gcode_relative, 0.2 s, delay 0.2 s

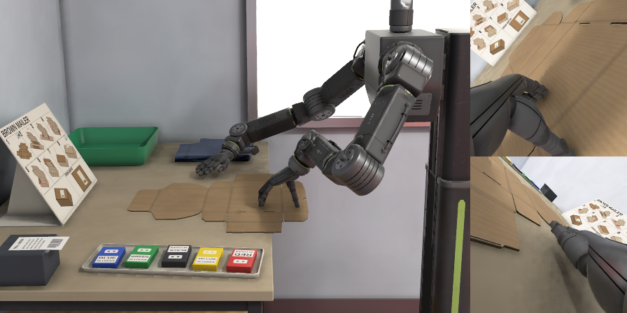R 588 -265 777, 21 31 -93, 52 77 37, 25, tips 47 87 63, 22 122 80, 4 127 89, -15 122 82, -34 103 71. L 389 72 813, 3 0 -100, -98 19 -3, 81, tips 12 10 103, 18 -89 104, 4 -89 105, -11 -90 102, -24 -88 86. Base. Camera 437 1910 1425, 4 -97 -25, -100 -4 -2

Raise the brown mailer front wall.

T1 G91 G1 X0.0 Y0.0 Z0.0 A0.0 B0.0 C0.0 S25.1
T2 G91 G1 X-0.4 Y0.1 Z-4.3 A0.0 B-6.9 C-0.1 S80.6
